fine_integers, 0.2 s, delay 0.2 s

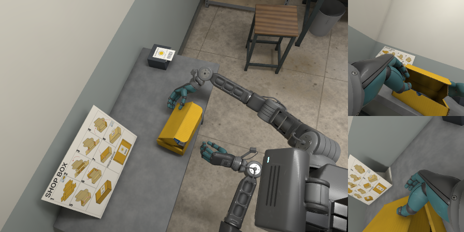R 611 -395 903, 6 97 -24, 83 -18 -53, 63, tips 16 8 125, 21 86 125, 4 86 125, -13 87 121. L 401 -243 925, 77 -54 -34, -64 -60 -49, 15, tips 15 -33 124, 21 -63 125, 4 -62 125, -13 -62 122. Base. Camera 338 132 1973, 22 -40 -89, -94 -34 -8
61068,-39457,90271,-16744,-8430,-7461,6295,1624,790,12454,2072,8590,12539,439,8580,12518,-1279,8681,12147,40141,-24336,92504,21242,-13938,17816,1473,1500,-3258,12385,2100,-6277,12455,383,-6186,12521,-1250,-6166,12172,0,0,0

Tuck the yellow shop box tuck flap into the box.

60927,-39440,90183,-16744,-8481,-7469,6406,923,690,12353,2048,8598,12540,437,8560,12515,-1283,8660,12146,38654,-28280,94707,20425,-18348,17280,830,1529,-3603,12352,2099,-6050,12486,402,-5745,12507,-1251,-5829,12173,-16,3,-1
